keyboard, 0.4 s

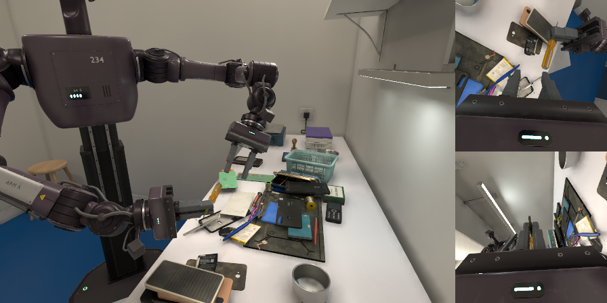R -53 294 481, 98 1 18, -3 99 12, 5. L 15 257 594, -36 82 -45, -90 -42 -5, 38. Camera 1214, -1 32 95, 100 3 0

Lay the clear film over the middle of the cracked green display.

R> x5 L> a29 r10 s57 k4 e11 j2 x4
